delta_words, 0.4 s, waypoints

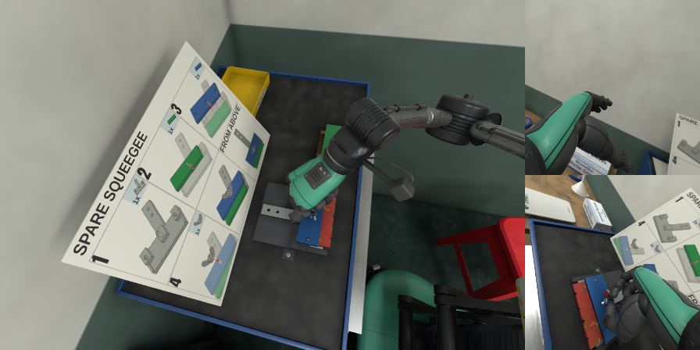R 56 537 206, 1 100 1, -89 2 -46, 5, tips 18 32 107, 19 58 108, 6 45 63, -10 43 56, -22 41 51. L -45 358 -206, -63 36 69, 77 42 48, 96, tips 15 12 123, 21 -106 124, 4 -106 125, -13 -107 122, -28 -104 102. Camera 591, -7 88 48, 100 8 0

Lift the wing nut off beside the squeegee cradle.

R left 19 up 6 away 99 cw 2 close 5t499504497i501491495m500500500r500500500l500500500 L right 0
